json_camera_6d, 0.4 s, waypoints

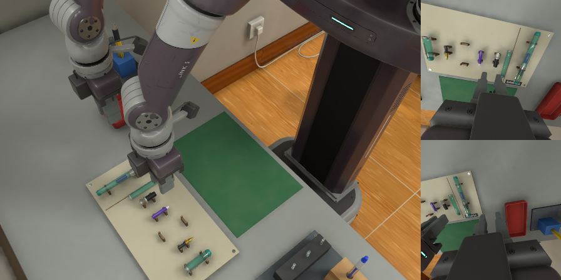R -198 -56 773, 1 58 81, -61 -64 46, 22. L -92 78 748, 1 59 81, -61 -64 47, 19. Base. Camera 721, 0 -58 -81
{"right": {"position": [-0.198, -0.056, 0.773], "rotation": [-0.790, 0.501, -0.354, -0.613, -0.640, 0.463], "gripper": 0.022}, "left": {"position": [-0.092, 0.078, 0.748], "rotation": [-0.789, 0.502, -0.354, -0.615, -0.636, 0.467], "gripper": 0.019}, "base": [0.000, 0.000, 0.000]}

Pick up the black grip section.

{"right": {"position": [-0.198, -0.056, 0.773], "rotation": [-0.790, 0.502, -0.353, -0.613, -0.640, 0.463], "gripper": 0.022}, "left": {"position": [-0.100, 0.079, 0.756], "rotation": [-0.789, 0.498, -0.360, -0.614, -0.641, 0.460], "gripper": 0.019}, "base": [0.000, 0.000, 0.000]}
